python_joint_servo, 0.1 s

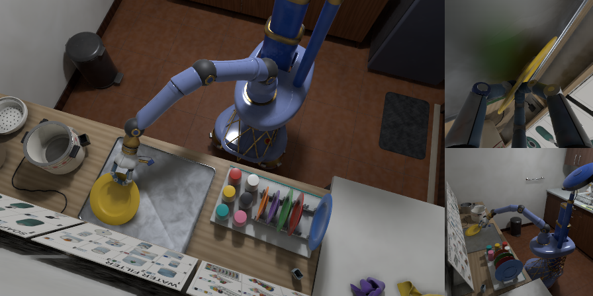R joints 40 52 14 59 23 33 -49, 741 -339 70, 71 -2 -70, 70 -3 71, 0, tips 0 -10 142, 4 5 140, -5 5 141. Torso joints 383. Base. Camera 847 146 1282, -32 -14 -94, -42 91 1
arm.servo_j([0.707, 0.910, 0.248, 1.030, 0.407, 0.567, -0.858])
arm.gripper.move(0.000)
arm.move_thumb(0.000, -0.010, 0.142)
arm.move_index(0.004, 0.005, 0.140)
arm.move_middle(-0.005, 0.005, 0.141)
torso.move(0.383)
base.move(0.000, 0.000, 0.000)

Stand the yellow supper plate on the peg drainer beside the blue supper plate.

arm.servo_j([0.709, 0.815, 0.223, 1.051, 0.396, 0.654, -0.802])
arm.gripper.move(0.024)
arm.move_thumb(0.000, 0.013, 0.126)
arm.move_index(-0.021, -0.012, 0.117)
arm.move_middle(0.021, -0.011, 0.117)
